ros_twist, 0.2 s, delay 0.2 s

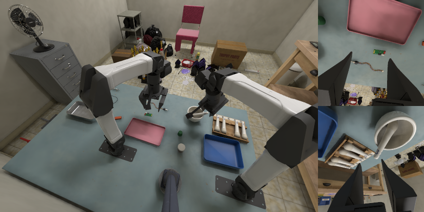R 341 -107 138, 37 -28 -89, 59 81 -1, 42. L 269 175 154, -2 1 -100, -2 100 1, 75. Camera -87 23 641, 61 19 -77, 30 -95 0

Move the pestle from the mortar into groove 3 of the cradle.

right_twist: {linear: {x: 0.022, y: 0.025, z: -0.034}, angular: {x: 0.06, y: -0.43, z: -0.53}}
right_gripper: {position: 0.042}
left_twist: {linear: {x: 0.000, y: 0.000, z: 0.000}, angular: {x: 0.00, y: 0.00, z: 0.00}}
left_gripper: {position: 0.075}
